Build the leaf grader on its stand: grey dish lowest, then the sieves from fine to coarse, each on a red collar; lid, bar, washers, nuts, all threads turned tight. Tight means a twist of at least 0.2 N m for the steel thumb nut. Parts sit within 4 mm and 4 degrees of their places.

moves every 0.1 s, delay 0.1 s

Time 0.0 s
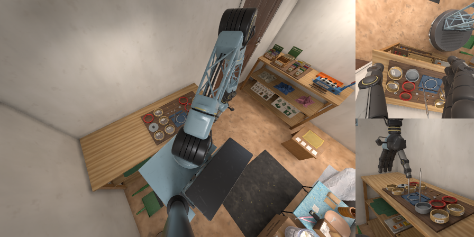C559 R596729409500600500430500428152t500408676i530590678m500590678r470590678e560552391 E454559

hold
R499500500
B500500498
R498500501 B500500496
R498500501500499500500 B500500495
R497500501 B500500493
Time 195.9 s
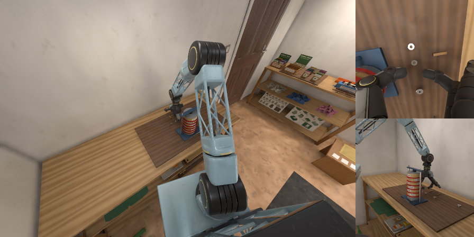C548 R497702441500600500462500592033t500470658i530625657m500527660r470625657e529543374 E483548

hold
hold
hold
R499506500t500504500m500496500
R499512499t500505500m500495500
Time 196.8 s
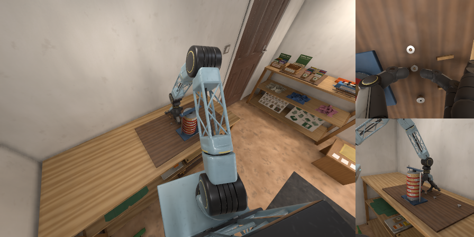C548 R497709440500600501462499593024t500475658i530625657m500522660r470625657e527548378 E483548

R500503500
Rt500502499i500499501m500496498r500499501
Rt500502500i500500499m500501500r500500499
Rm500501500
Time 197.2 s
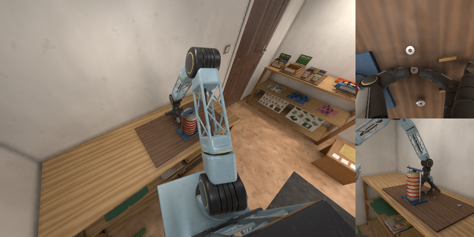C548 R497711441500600501462499593022t500475658i530624657m500520660r470624657e527549378 E483548

Ri500501499m500500501r500501499
Rt500504500m500496501
Rt500505500
Rt500505500m500495500
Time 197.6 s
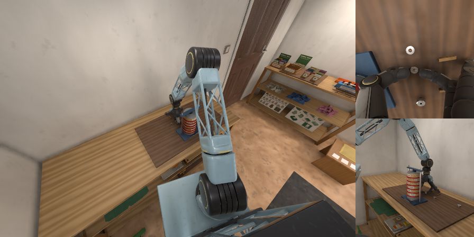C548 R497711441500600501462499592019t500477658i530621660m500519660r470621660e527549378 E483548

Rt500504500m500495500
Rt500504500
Rt500499500m500499500
Rt500501499i500501499m500497498r500501499
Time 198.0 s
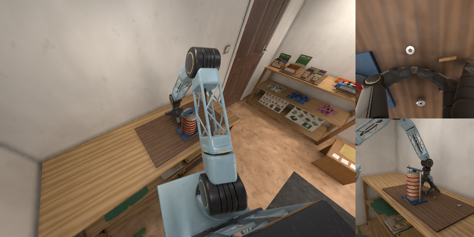C548 R497711441500600501462499592010t500481658i530623659m500515661r470623659e527549378 E483548

Rt500502497i500497502m500494496r500497502
Rt500504497i500493506m500493496r500493506
R500499500i500491507r500491507
R500493500t500505498i500493505m500492497r500493505
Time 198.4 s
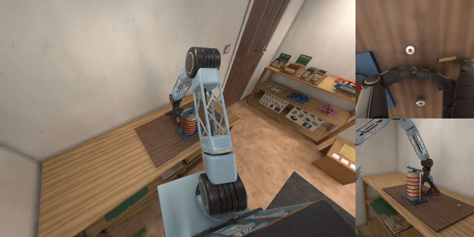C548 R497711441500600501462499592010t500481658i530617663m500514660r470617663e527549378 E483548

R500484500i500494504r500494504
R500473500i500494504m500492496r500495504
R500464499t500505497i500494504r500494504
R500454500
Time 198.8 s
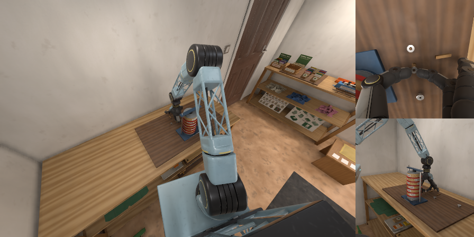C548 R497705441500600501462499592010t500481658i530609669m500514660r470609669e528545375 E483548

R500448500
R500445500
R501445499
R501445495
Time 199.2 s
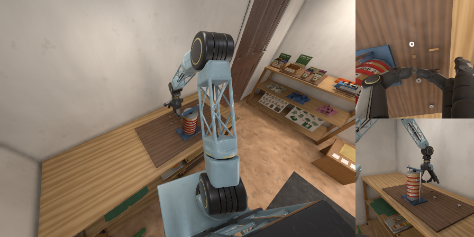C548 R497683441500600501462498592010t500481658i530605672m500514660r470605672e531533365 E483548

R502446491e511475471
R505448485
R508451480
R510455471
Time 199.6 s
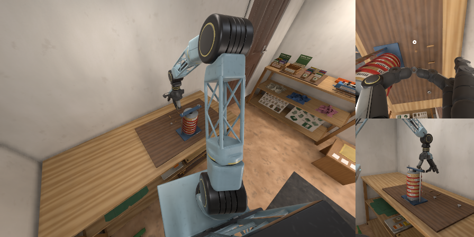C548 R498660437500600502462498592010t500481658i530605672m500514660r470605672e535521351 E483548

R512461464
R515469458498500500500
R516476454
R516482454
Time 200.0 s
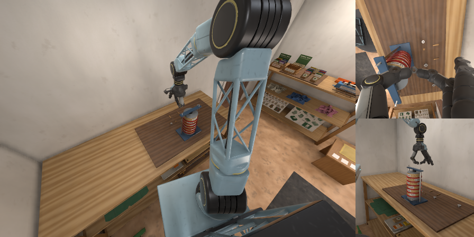C548 R504642422500600501462499592010t500481658i530605672m500514660r470605672e539510331 E483548

R515487457
R511497470
R506505483
R503506494
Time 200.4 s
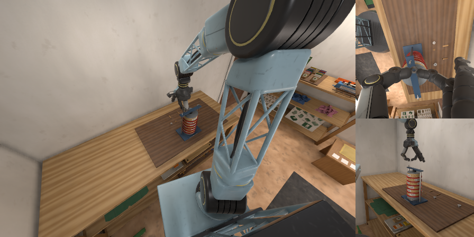C548 R510637405500600501462499592010t500481658i530605672m500514660r470605672e540503314 E483548

R501502498
hold
hold
R500504500
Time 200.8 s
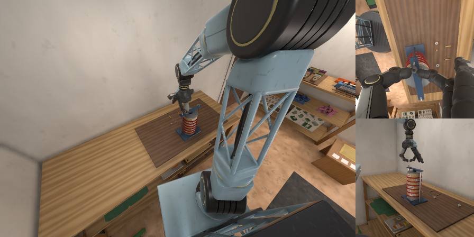C548 R510638403500600500462500592010t500481658i530605672m500514660r470605672e540503313 E483548

R499508500
R499510500
R500510500
R500510500
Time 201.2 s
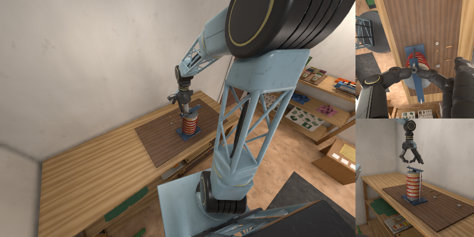C548 R510641403500600500462500592010t500481658i530605672m500514660r470605672e540503315 E483548

R500510500
R500509500
R500508500
R500507500
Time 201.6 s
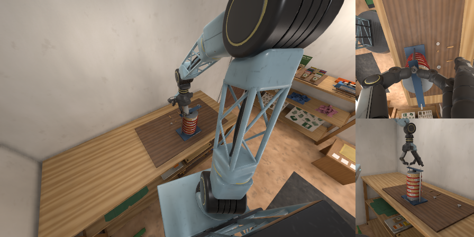C548 R510645403500600500462500592010t500481658i530605672m500514660r470605672e540504317 E483548

R500506500
R500505500
R500504500
hold
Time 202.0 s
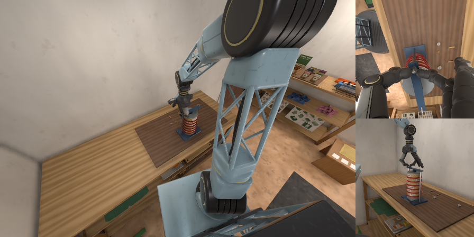C548 R510648403500600500462500592010t500481658i530605672m500514660r470605672e540505319 E483548

hold
hold
Rt500503498m500496498
R500501500t500499500m500499500
Rm500501500
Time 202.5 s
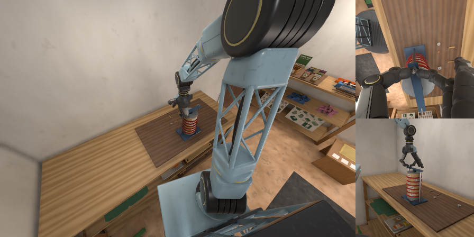C548 R510649403500600500462500592010t500481658i530605672m500514660r470605672e540505320 E483548

hold
Rt500498500m500502500
Rm500502500
Rt500494500i500501499m500506500r500501499
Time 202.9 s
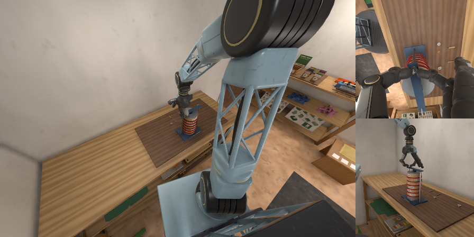C548 R510649403500600500462500592011t500480658i530605672m500515660r470605672e540505320 E483548

R499498500t500494500i500510493m500506500r500510493
R498491502t500494500i500512492r500512492
R495483507t500499500i500513491r500513491
R486484520t500502500i500511491r500511491
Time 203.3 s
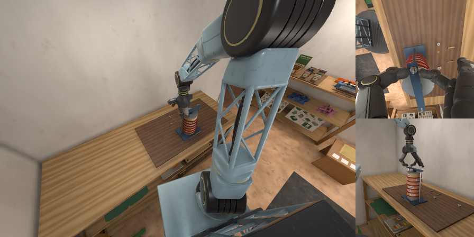C548 R510647403500600500462500592023t500474658i530612667m500520660r470612667e540505319 E483548

R476492532
R470503541
R469512542i500505496r500505496
R472523539501500500500
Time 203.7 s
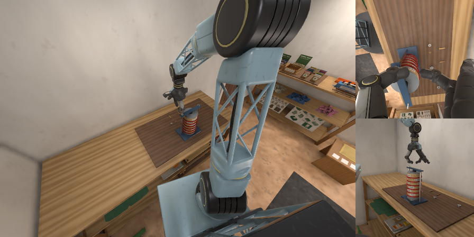C548 R500643415500600500462500592022t500476658i530619662m500521660r470619662e537508328 E483548

R475534534r500505496
R481543526i500504496
R487549519e491526537
R492553512i500503497r500501499e493525534
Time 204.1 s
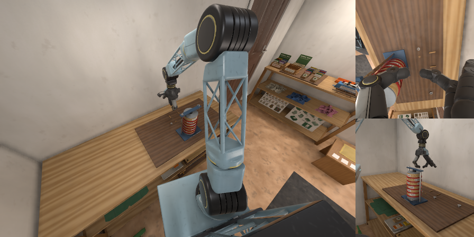C548 R490657430500600499462501592022t500476658i530622659m500521660r470624658e531519347 E483548

R496555507i500505496r500502498
R499556502
R500556500i500503497
R501553499
